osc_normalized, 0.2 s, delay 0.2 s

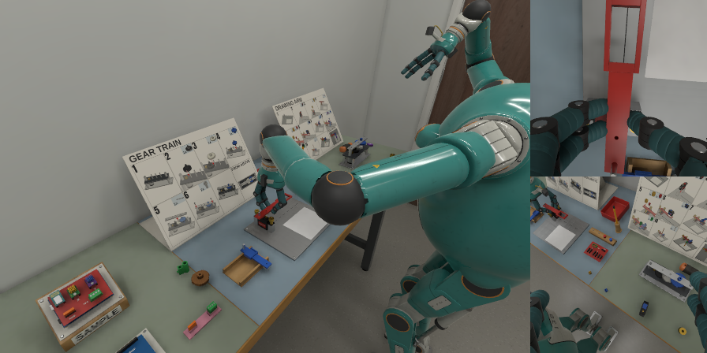R 287 -199 406, 45 44 -78, 61 -79 -9, 126, tips 0 -75 146, 12 74 147, -12 74 147. L 465 385 79, 5 1 -100, -100 -2 -5, 15, tips 0 15 145, 12 -16 147, -12 -16 146. Base. Camera 31 897 589, 57 -64 -51, -76 -65 -2

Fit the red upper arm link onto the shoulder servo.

[0.000, 0.000, 0.000, 0.000, 0.000, 0.000, -1.00, 0.000, 0.000, 0.000, 0.000, 0.000, 0.000, 0.000, 0.000, 0.000, 0.000, -0.002, -0.028, -0.016, -0.034, -0.001, 0.99, 0.000, 0.000, 0.000, 0.000, 0.000, 0.000, 0.000, 0.000, 0.000, 0.000, 0.000, 0.000]
